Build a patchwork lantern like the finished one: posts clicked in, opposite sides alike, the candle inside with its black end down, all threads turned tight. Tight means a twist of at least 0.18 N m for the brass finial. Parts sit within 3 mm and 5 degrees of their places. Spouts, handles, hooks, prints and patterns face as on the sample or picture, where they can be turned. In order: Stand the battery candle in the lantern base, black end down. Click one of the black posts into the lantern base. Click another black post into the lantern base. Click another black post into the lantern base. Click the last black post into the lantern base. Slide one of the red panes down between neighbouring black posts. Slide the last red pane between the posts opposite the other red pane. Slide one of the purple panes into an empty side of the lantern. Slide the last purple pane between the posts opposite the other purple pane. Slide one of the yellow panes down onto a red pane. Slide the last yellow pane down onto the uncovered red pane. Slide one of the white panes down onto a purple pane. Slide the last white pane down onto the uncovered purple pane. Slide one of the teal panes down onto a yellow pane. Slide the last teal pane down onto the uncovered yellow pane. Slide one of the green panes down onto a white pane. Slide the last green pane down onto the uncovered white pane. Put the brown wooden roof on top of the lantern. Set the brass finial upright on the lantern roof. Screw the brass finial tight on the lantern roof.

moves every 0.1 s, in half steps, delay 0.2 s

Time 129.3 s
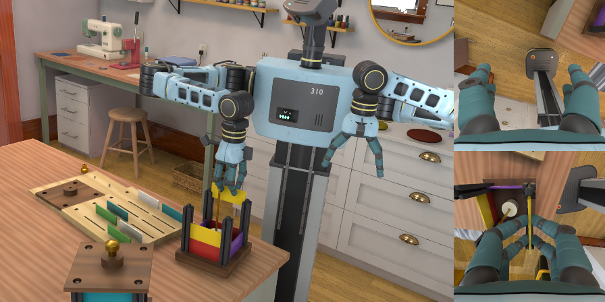C521 R510637533500600500545500589000t519494630i519507631m481508630r481494630e454580586 L584608527500600500404500529112t519566631i519434631m481434631r481566631e657574536

R501564503
R501542503
R501520503
Rt500513494i500476486m500478487r500522487
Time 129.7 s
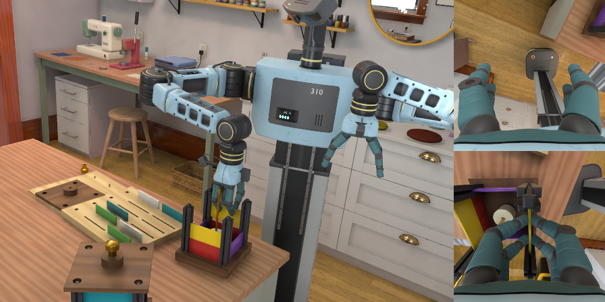C521 R510649533500600500545500589000t519494630i519507631m481508630r481494630e455585586 L584608527500600500404500529112t519566631i519434631m481434631r481566631e657575536

Rt500505498i500491496m500492496r500508496
R501500503t500499500i500501500m500501500r500499500
Rt500497500i500503500m500503500r500497500
R499502502t500495500i500505500m500505500r500495500
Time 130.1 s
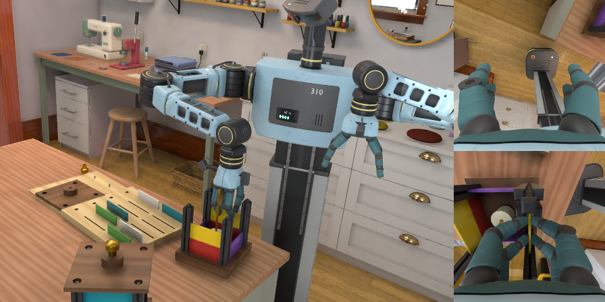C521 R510650533500600500545500589000t519493630i519508631m481509630r481493631e455585586 L584608527500600500404500529112t519566631i519434631m481434631r481566631e657575536

hold
Rm500502500
Rt500498500i500502500m500501500r500497500
R501494503t500498500m500501500
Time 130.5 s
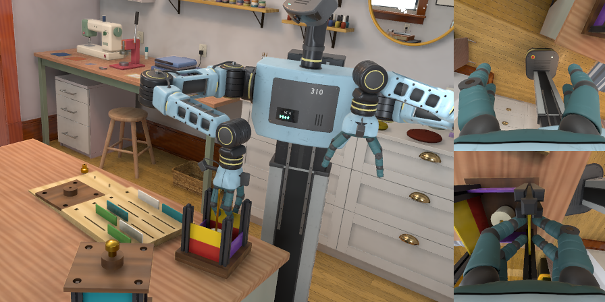C521 R510651533500600500545500589008t519488630i519513631m481513630r481488631e455585586 L584608527500600500404500529112t519566631i519434631m481434631r481566631e657575536

R501474503i500501500r500498500
R501450503i500501500
R501418503
R499396502t500499501m500501501
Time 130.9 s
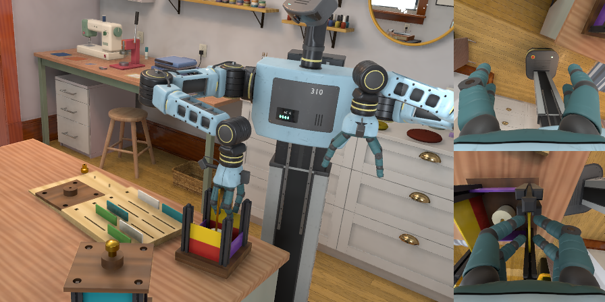C521 R510647533500600500545500589011t519486630i519514631m481514630r481486631e454584586 L584608527500600500404500529112t519566631i519434631m481434631r481566631e657575536

R487390502500504500500
R472402500500508500500i500501500r500499500
R443434500502514501500
R416468499502514501500
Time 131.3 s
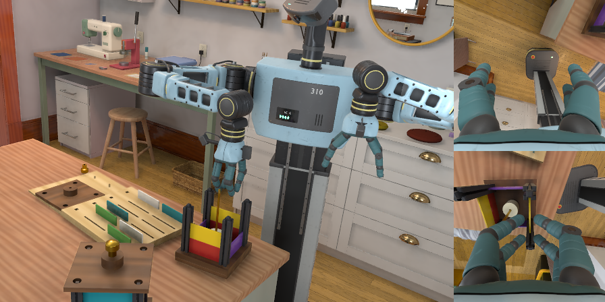C521 R508629533500600499547501588013t519485631i519514631m481515631r481486631e454577588 L585608527500600500404500529112t519566631i519434631m481434631r481566631e657575536

R395506499502514501500
R386532498500514500500e468516553
R386550498500514500500e473520549
R388558499499512502500e477520545
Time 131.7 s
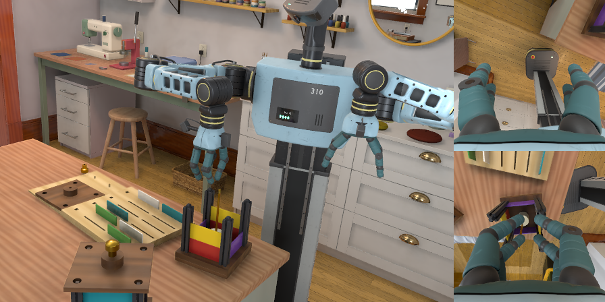C521 R491627532500600500555500584014t519485631i519515631m481515631r481485631e448578596 L584608527500600500404500529112t519566631i519434631m481434631r481566631e657575536

R391564498499510502500
R395568499499510502500
R395570499499510502500
R398572498499510502500
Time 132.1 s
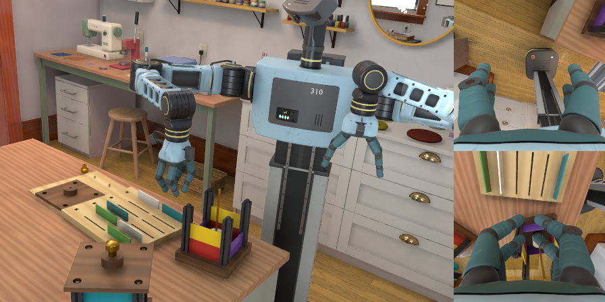C521 R470638532501600500560499580014t519485631i519515631m481515631r481485631e444582604 L584608527500600500404500529112t519566631i519434631m481434631r481566631e657575536

R404576499499510502500
R413576499499510502500
R438564500499508502500
R463550500499506502500
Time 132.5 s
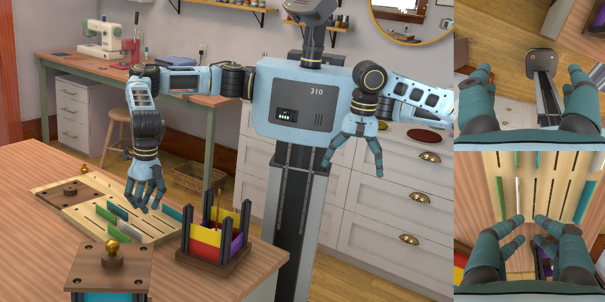C521 R452652531501600500565499576014t519485631i519515631m481515631r481485631e443586607 L584608527500600500404500529112t519566631i519434631m481434631r481566631e657575536

R487528499
R497512501
hold
hold
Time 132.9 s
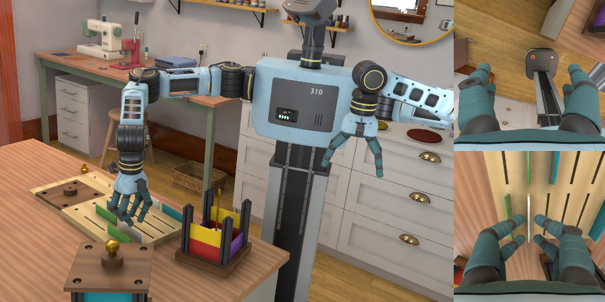C521 R448658531501600500567499574014t519485631i519515631m481515631r481485631e444588606 L584608527500600500404500529112t519566631i519434631m481434631r481566631e657575536

hold
hold
hold
R503498499
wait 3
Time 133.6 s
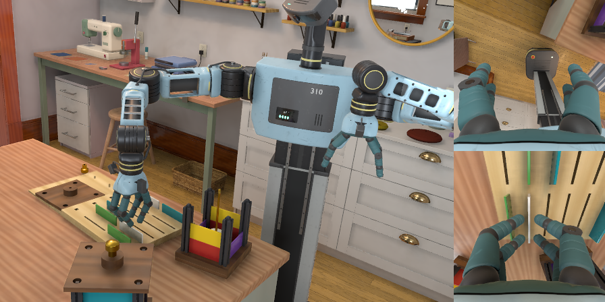C521 R448659531500600500567500574014t519485631i519515631m481515631r481485631e444589606 L584608527500600500404500529112t519566631i519434631m481434631r481566631e657575536

R503516504499502502500
R503532504
R501538503
R502530501t500506500i500495500m500494500r500505500
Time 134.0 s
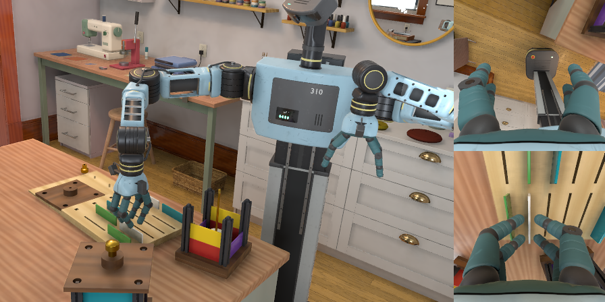C521 R448661531499600500568500573014t519485631i519515631m481515631r481485631e444589606 L584608527500600500404500529112t519566631i519434631m481434631r481566631e657575536

R502518501
R502510501t500506500i500495500
Rt500506500i500495500m500494500r500505500
Rt500505500i500495500m500494500r500505500
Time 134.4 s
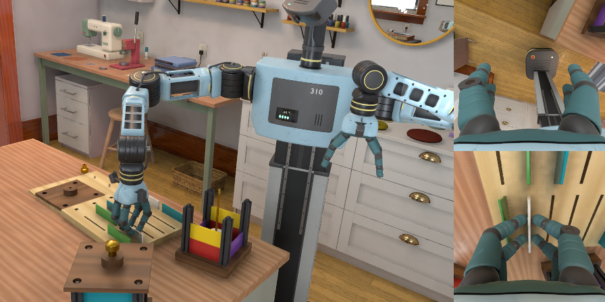C521 R448666531499600500568500573004t519491632i519511631m481510631r481489631e444591605 L584608527500600500404500529112t519566631i519434631m481434631r481566631e657575536

Rt500501499i500495500m500499499
Rt500505498i500495498m500493497r500505498
Rt500513493i500483491m500481490r500516491
Rt500521489i500473483m500471483r500526484
Rt500522487i500470480m500469479r500529481
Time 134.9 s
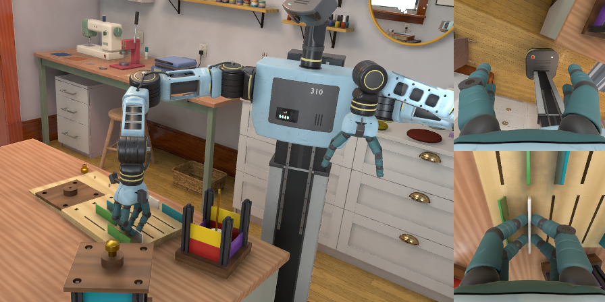C521 R448666531499600500568501573000t519492632i519509632m481508632r481492631e444591605 L584608527500600500404500529112t519566631i519434631m481434631r481566631e657575536

R502486501i500471481r500528482
R501462503
R503438502500494500500t500521488m500470480
R506420501500480500500e496472507
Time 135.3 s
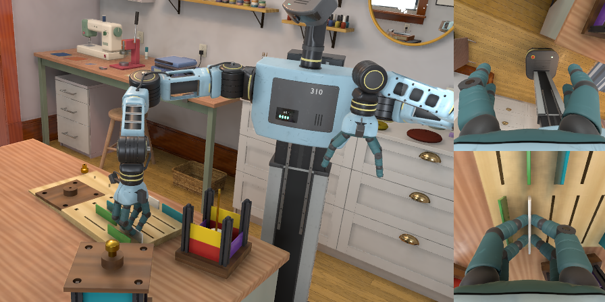C521 R448664531499600500568501574000t519494631i519507631m481507631r481493630e444590606 L584608527500600500404500529112t519566631i519434631m481434631r481566631e657575536

R512414500500468500500e497468501
R518412496500460500500
R525418496502458501500
R533424494503456499500
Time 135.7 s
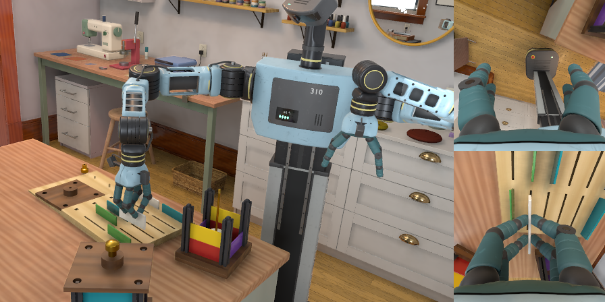C521 R449649530499600499555501584000t519494631i519507631m481507631r481493630e443585607 L584608527500600500404500529112t519566631i519434631m481434631r481566631e657575536

R541430493503456499500
R549434491500456500500
R554438489500458500500
R560442488500458500500
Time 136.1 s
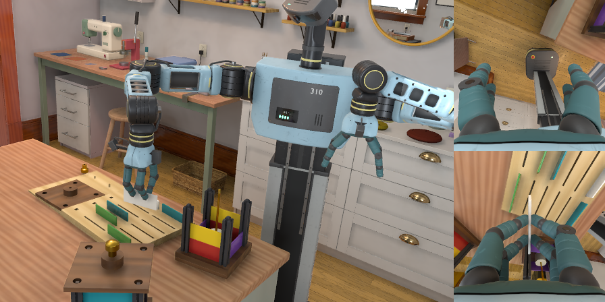C521 R455637529500600500533500594000t519494631i519507631m481507631r481493630e444582606 L584608527500600500404500529112t519566631i519434631m481434631r481566631e657575536

R566448489500456500500
R571452487500456500500
R575456485500456500500
R581458483501458498500
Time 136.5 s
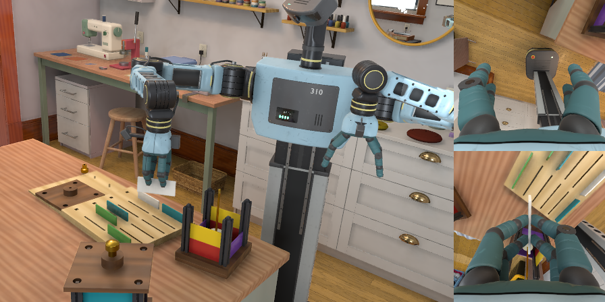C521 R466627527499600500506500600000t519494631i519507631m481507631r481493630e446579601 L584608527500600500404500529112t519566631i519434631m481434631r481566631e657575536

R585462483501456498500
R588464483500456500500e532480451
R586468482500456500500e534480452
R586472482500458500500e538478453
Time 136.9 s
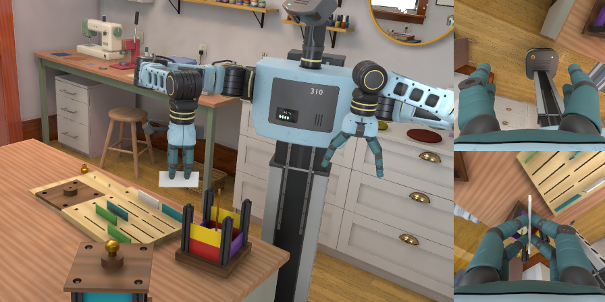C521 R482619523499600500475500597000t519494631i519507631m481507631r481493630e451575592 L584608527500600500404500529112t519566631i519434631m481434631r481566631e657575536

R583478483501458498500e539484455
R580484485499458497500e539492455
R574490487498456499500
R570496486498456499500
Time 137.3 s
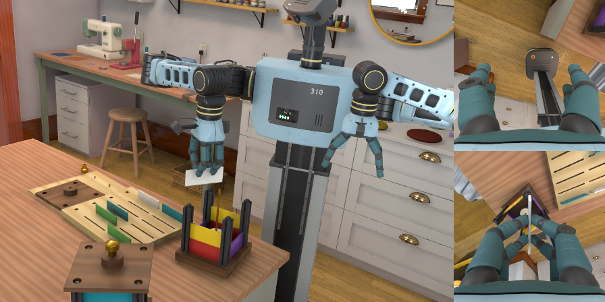C521 R497615519499600500450499587000t519494631i519507631m481507631r481493630e458572584 L584608527500600500404500529112t519566631i519434631m481434631r481566631e657575536

R564506488500456500500
R559514489500456500500
R551524492500458500500
R541536493498458499500
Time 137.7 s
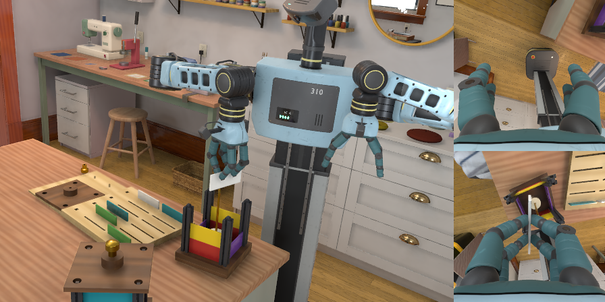C521 R509616516499600500428499569000t519494631i519507631m481507631r481493630e464572577 L584608527500600500404500529112t519566631i519434631m481434631r481566631e657575536

R530544496499460497500t500520489i500471480r500528481
R517546498498466499500
R509538500500476500500
hold
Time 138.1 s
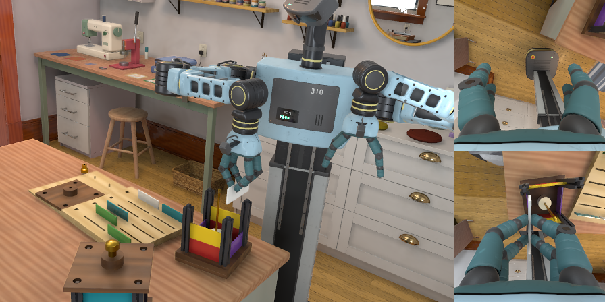C521 R515623515500600500413500549000t519494631i519507631m481507631r481493630e467575574 L585608527500600500404500529112t519566631i519434631m481434631r481566631e657575536

hold
hold
hold
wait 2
R498500503
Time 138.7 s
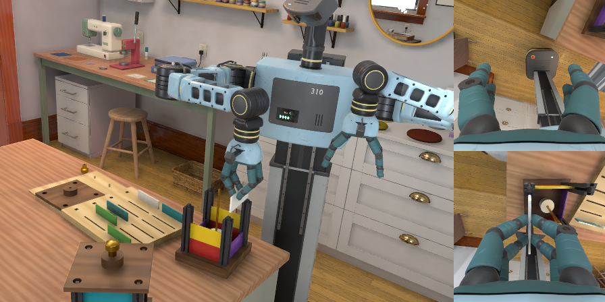C521 R516626515499600500411499545000t519494631i519507631m481507631r481493630e467577574 L584608527500600500404500529112t519566631i519434631m481434631r481566631e657575536

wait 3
R498502503498498499500
R498506503
R499512502
R499518502
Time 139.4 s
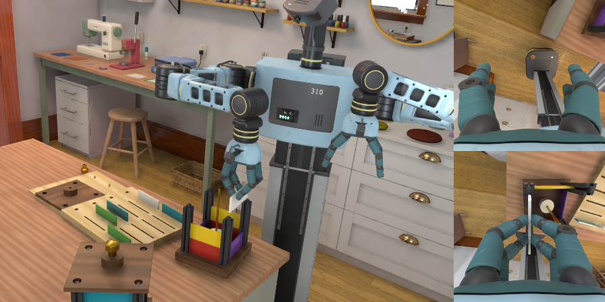C521 R516626515500600500410500544000t519494631i519507631m481507631r481493630e467577574 L585608527500600500404500529112t519566631i519434631m481434631r481566631e657575536

R501524503
R501532503
R501552503
R499572502
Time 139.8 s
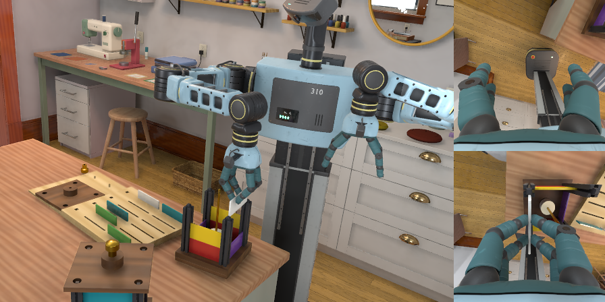C521 R516630515500600499410500544000t519494631i519507631m481507631r481493630e466579574 L584608527500600500404500529112t519566631i519434631m481434631r481566631e657575536

R499582502
R498582503
R500564504
R500542504
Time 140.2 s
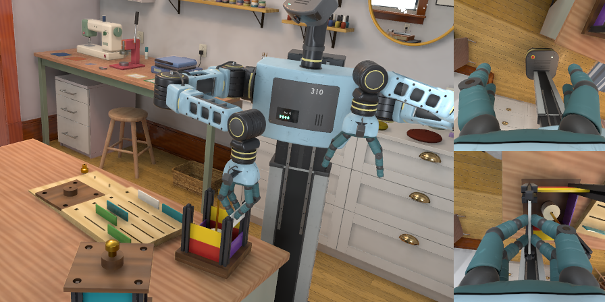C521 R516643515500600500410500544000t519494631i519507631m481507631r481493630e466585574 L584608527500600500404500529112t519566631i519434631m481434631r481566631e657575536

R501520503
Rt500515493i500477486m500477486r500522487
Rt500505498i500492496m500492496r500508496
R499500502t500499500i500501500m500501500r500499500
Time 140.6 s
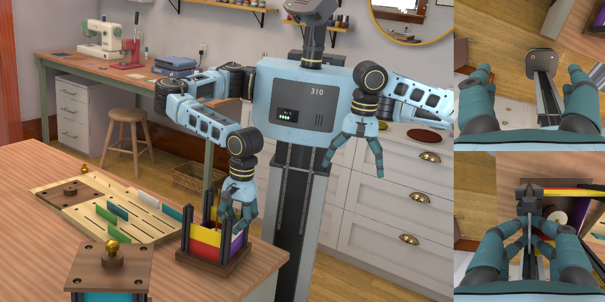C521 R516650515500600500410500544000t519494631i519507631m481507631r481493630e467587574 L584608527500600500404500529112t519566631i519434631m481434631r481566631e657575536

R499502502t500497500i500503500m500503500r500497500
Rt500495500i500505500m500505500r500495500
Rt500493500i500506500m500507500r500493500
hold
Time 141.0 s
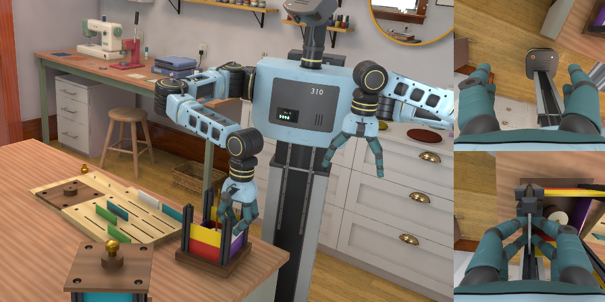C521 R516651515500600499410500544004t519491631i519510631m481510631r481490631e467588574 L585608527500600500404500529112t519566631i519434631m481434631r481566631e657575536

Rt500497500i500502500m500503500r500497500
R501494503
R501472503
R501444503
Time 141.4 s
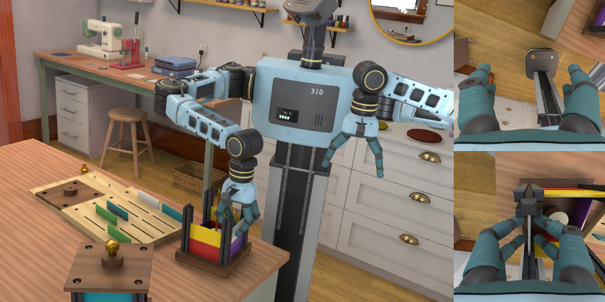C521 R516651515500600499410500544013t519485631i519515631m481515631r481485631e467588574 L584608527500600500404500529112t519566631i519434631m481434631r481566631e657575536

R499410502
R498390503500506500500
R495390509501520498500e500446504
R489406515501534498500e495454509
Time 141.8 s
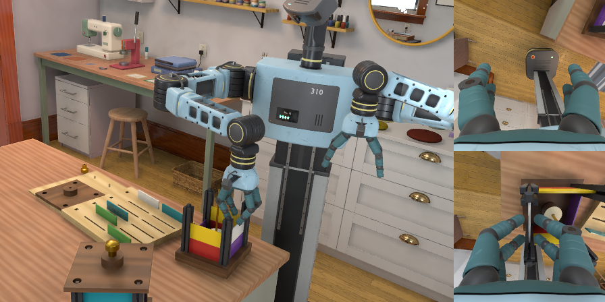C521 R516637515500600499411500545013t519485631i519515631m481515631r481485631e466582574 L584608527500600500404500529112t519566631i519434631m481434631r481566631e657575536

R481426521500542500500
R474444526500546500500i500501500
R464460535502548501500
R460474539502548501500
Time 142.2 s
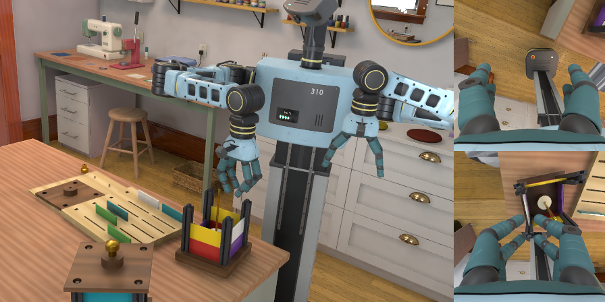C521 R513622518500600499424501565013t519485631i519515631m481515631r481485631e463575577 L585608527500600500404500529112t519566631i519434631m481434631r481566631e657575536

R456488546502546501500
R451498550501546498500
R445508556501546498500
R442514559502546501500
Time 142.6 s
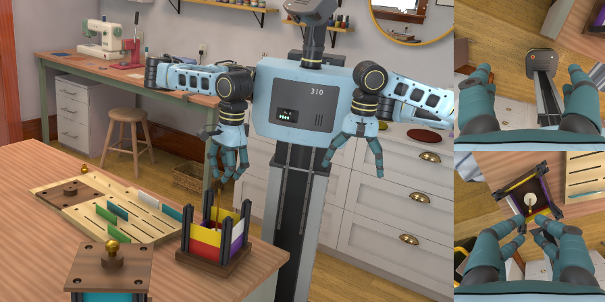C521 R505619526500600499446501584014t519485631i519515631m481515631r481485631e456574585 L584608527500600500404500529112t519566631i519434631m481434631r481566631e657575536

R440524562502546501500
R437530563502546501500
R435538567502546501500
R431542569502546501500
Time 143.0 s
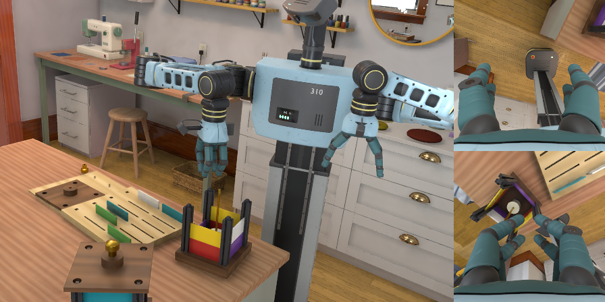C521 R494623536500600499473501596014t519485631i519516631m481515631r481485631e448576598 L584608527500600500404500529112t519566631i519434631m481434631r481566631e657575536

R429546573502546501500
R429550573501546498500
R429552573500546500500
R429554573502546501500
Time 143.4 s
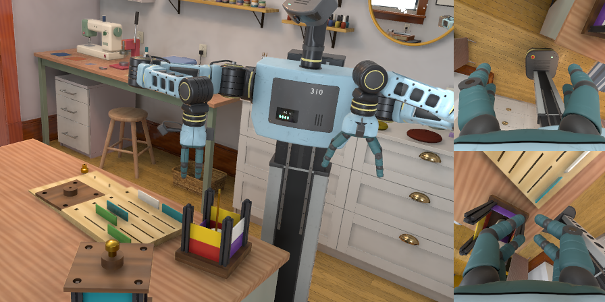C521 R481631549500600499502501600014t519485631i519516631m481515631r481485631e441581615 L584608527500600500404500529112t519566631i519434631m481434631r481566631e657575536

R430554571502546501500
R430554571502546501500
R433554570502546501500
R434556568502546501500
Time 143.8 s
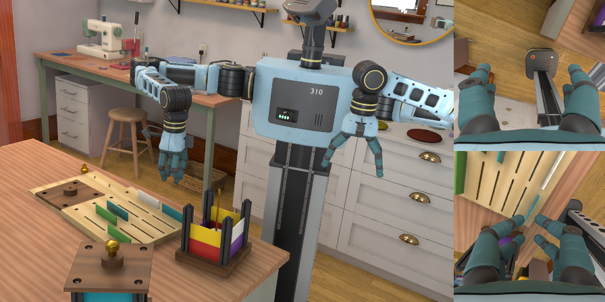C521 R469640560500600499528501596014t519485631i519516631m481515631r481485631e440584629 L584608527500600500404500529112t519566631i519434631m481434631r481566631e657575536

R439560564502546501500
R442560559500544500500
R456554546499538502500
R471544532499530502500
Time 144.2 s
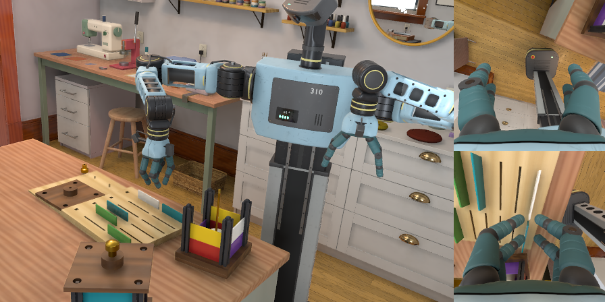C521 R456653573500600500557500582014t519485631i519516631m481515631r481485631e443586648 L584608527500600500404500529112t519566631i519434631m481434631r481566631e657575536

R486528517
R495512509502508501500
hold
R502498501
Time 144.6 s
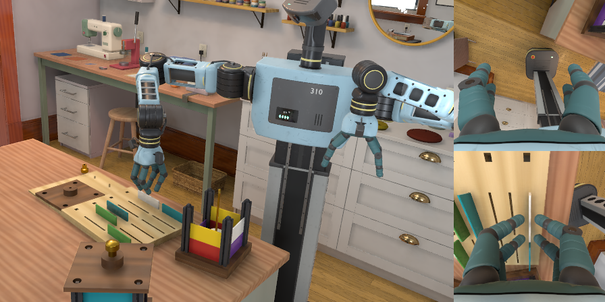C521 R452659577500600500568500574014t519485631i519516631m481515631r481485631e444586652 L584608527500600500404500529112t519566631i519434631m481434631r481566631e657575536

hold
R502502501
R502516501
R504532500498498499500
R504536500
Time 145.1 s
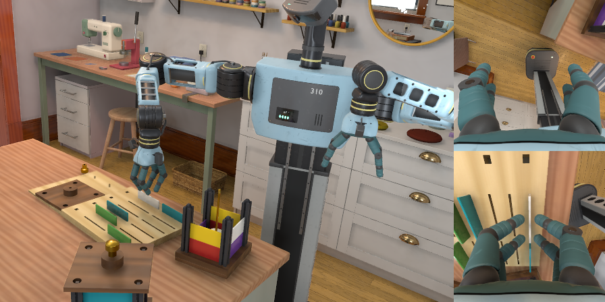C521 R452659577500600500568500573014t519485631i519516631m481515631r481485631e444586651 L584608527500600500404500529112t519566631i519434631m481434631r481566631e657575536

R503530502t500506500i500495500m500494500r500504500
R501518503499500502500
R501510503i500495500
Rt500506500i500495500m500494500r500504501
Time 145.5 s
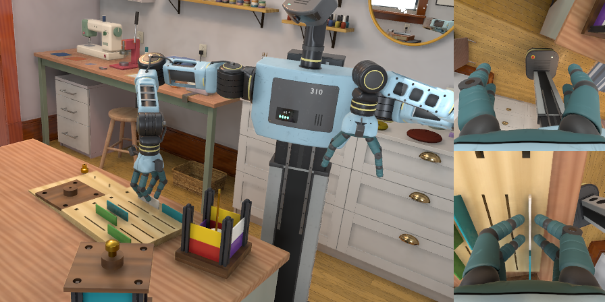C521 R452665577500600500567500574010t519488631i519514631m481513631r481486631e444586650 L584608527500600500404500529112t519566631i519434631m481434631r481566631e657575536

R502500501t500505500i500495500m500494500r500504501
Rt500501500i500495500m500499500r500505500
Ri500500499r500506500
Rt500510495i500488494m500486493r500511494
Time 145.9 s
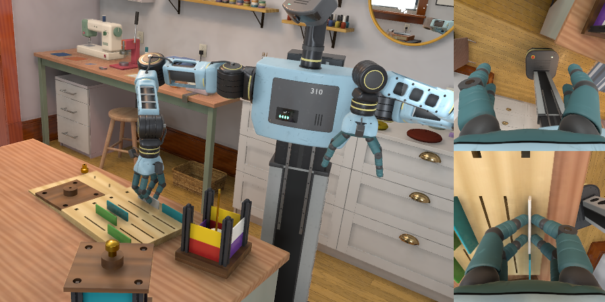C521 R452666577500600499567501574001t519492632i519509632m481509632r481491632e444586650 L584608527500600500404500529112t519566631i519434631m481434631r481566631e657575536

Rt500518491i500477487m500475486r500522488
Rt500523487i500469480m500467478r500529480
Rt500521488r500528481
R504498500
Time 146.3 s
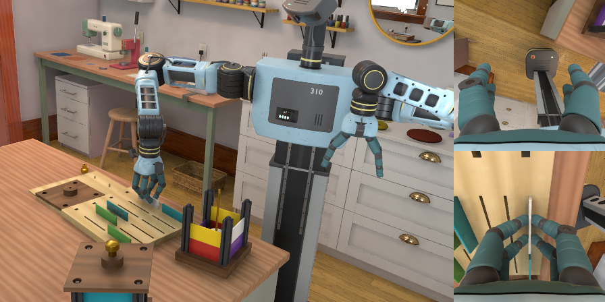C521 R452666577500600499567501574000t519494631i519508631m481508631r481493631e444586650 L584608527500600500404500529112t519566631i519434631m481434631r481566631e657575536

Rm500469479
hold
hold
R502474501
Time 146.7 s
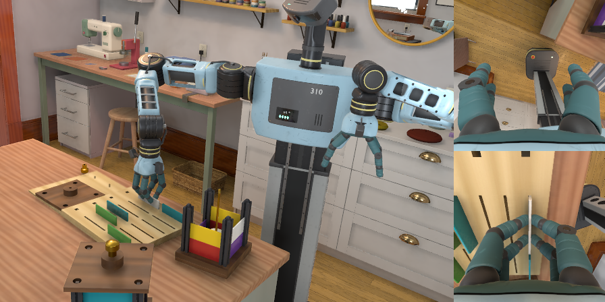C521 R452666577500600499567501574000t519494631i519508631m481507631r481494631e443586649 L584608527500600500404500529112t519566631i519434631m481434631r481566631e657575536

R502450501500498500500e507502513
R505434498500486500500e506502515
R510432494500472500500
R515436486500460500500
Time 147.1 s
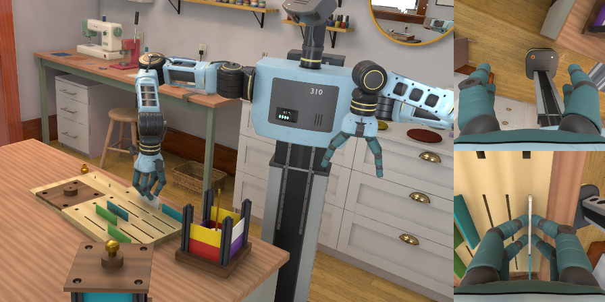C521 R452662577500600499567501574000t519494631i519508631m481507631r481494631e444586651 L584608527500600500404500529112t519566631i519434631m481434631r481566631e657575536

R520442477500456500500
R526448471500454500500
R529452466500454500500
R532456463500454500500
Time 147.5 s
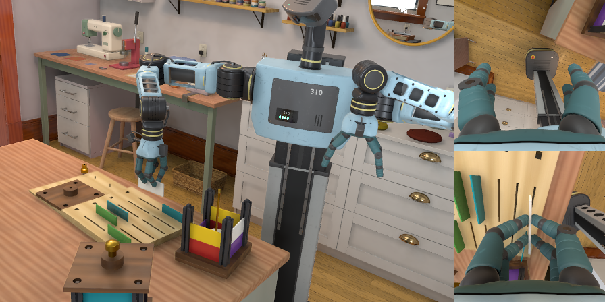C521 R454651575500600499550501587000t519494631i519508631m481507631r481494631e444586650 L584608527500600500404500529112t519566631i519434631m481434631r481566631e657575536

R536460461500454500500
R538462457500454500500
R540464454500454500500e491490435
R541466452500454500500e494486433
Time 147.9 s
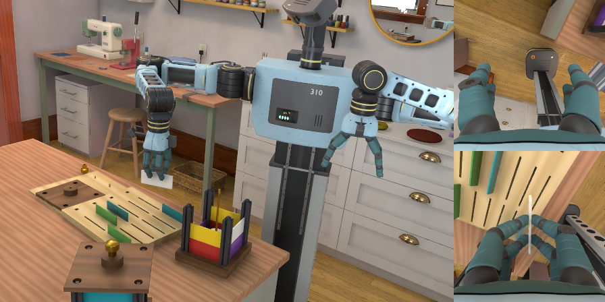C521 R460643568500600499523501597000t519494631i519508631m481507631r481494631e442586643 L584608527500600500404500529112t519566631i519434631m481434631r481566631e657575536

R542466450500454500500e495484431 Le500498500
R543468448500454500500e499484428
R545468449500454500500
R546470448500454500500
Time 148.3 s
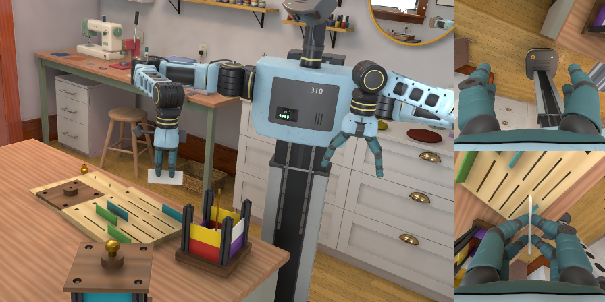C521 R468636558500600500490500600000t519494631i519508631m481507631r481494631e440583627 L584608527500600500404500529112t519566631i519434631m481434631r481566631e657574536

R546470448498456499500
R544472447498456499500
R543474448498454499500
R545476449500454500500
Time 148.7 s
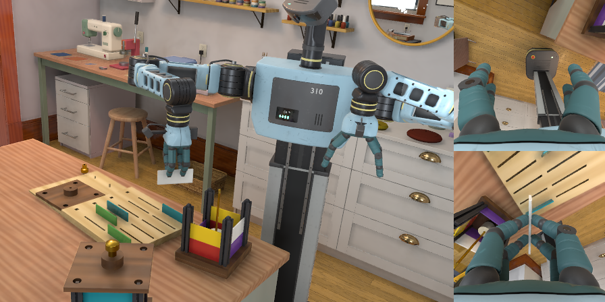C521 R476630548500600500462500593000t519494631i519508631m481507631r481494631e442580614 L584608527500600500404500529112t519566631i519434631m481434631r481566631e657574536

R544476451499454502500
R541478452497454501500
R540482454498454499500
R539488455498454499500
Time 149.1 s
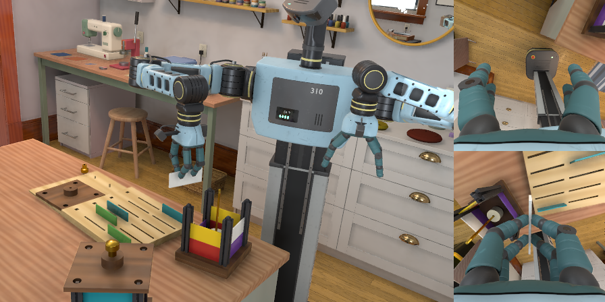C521 R483626538500600500437499578000t519494631i519508631m481507631r481494631e445578602 L584608527500600500404500529112t519566631i519434631m481434631r481566631e657574536

R534494460500456500500
R528504467497458501500
R520512477498464499500e517496473
R513510489498476499500e512496484
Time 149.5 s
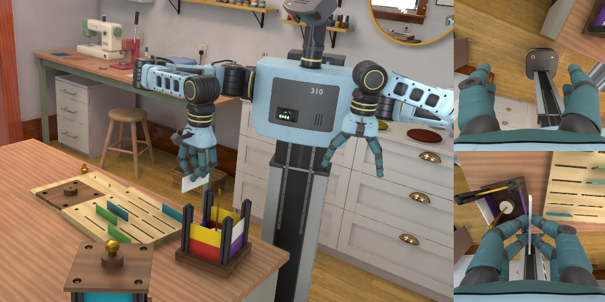C521 R490624530500600501418499557000t519494631i519508631m481507631r481494631e450578593 L584608527500600500404500529112t519566631i519434631m481434631r481566631e657574536

hold
hold
R501500503
hold
